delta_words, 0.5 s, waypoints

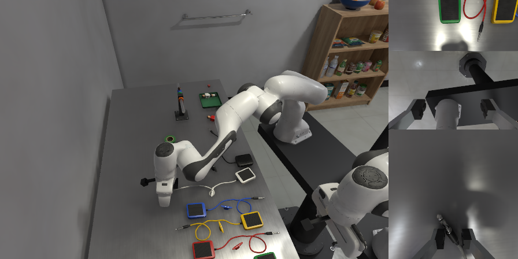R -137 957 613, -7 100 0, -1 0 100, 24. L 417 772 350, 0 100 0, -16 0 99, 80. Camera 974, -1 69 73, 100 1 0

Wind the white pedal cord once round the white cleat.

R up 5 open 14 L right 0
